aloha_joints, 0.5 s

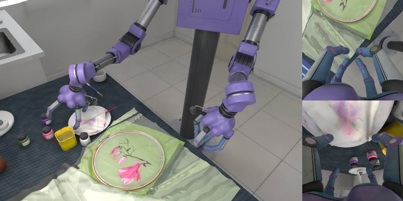R joints 32 21 65 30 -107 57, 676 -569 75, 12 -40 -91, 82 -48 31, 155, tips 0 -88 179, 88 0 179, 0 87 179, -88 0 179. L joints 38 -9 72 59 -133 113, 690 100 144, 6 -29 -96, -56 -80 21, 35, tips 0 27 179, 27 0 179, 0 -27 179, -26 0 179. Camera 1280 70 844, -72 -23 -66, -32 95 1
[0.656, -0.155, 1.259, 1.023, -2.320, 1.973, 0.18, 0.000, 0.027, 0.179, 0.027, 0.000, 0.179, 0.000, -0.027, 0.179, -0.026, 0.000, 0.179, 0.560, 0.368, 1.137, 0.520, -1.860, 0.987, 0.80, 0.000, -0.088, 0.179, 0.088, 0.000, 0.179, 0.000, 0.087, 0.179, -0.088, 0.000, 0.179]

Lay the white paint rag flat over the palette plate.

[0.656, -0.155, 1.260, 1.023, -2.320, 1.973, 0.18, 0.000, 0.027, 0.179, 0.027, 0.000, 0.179, 0.000, -0.027, 0.179, -0.026, 0.000, 0.179, 0.536, 0.369, 1.117, 0.496, -1.794, 0.969, 0.80, 0.000, -0.089, 0.179, 0.089, 0.000, 0.179, 0.000, 0.089, 0.179, -0.089, 0.000, 0.179]
